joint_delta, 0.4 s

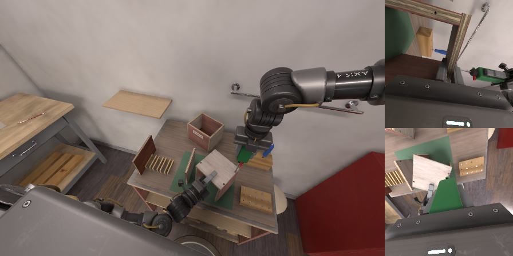R joints 110 10 -112 108 -66 13 6, 471 -73 346, 1 0 -100, 2 -100 0, 42. L joints 9 23 -78 103 48 -4 -75, 433 19 185, 87 -49 1, -1 0 100, 11. Torso joints 909. Base. Camera 123 25 805, 66 21 -72, 30 -95 0

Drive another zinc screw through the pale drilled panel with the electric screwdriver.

R489500494495504491498490 L501499500493499506504489 T499 B500500500
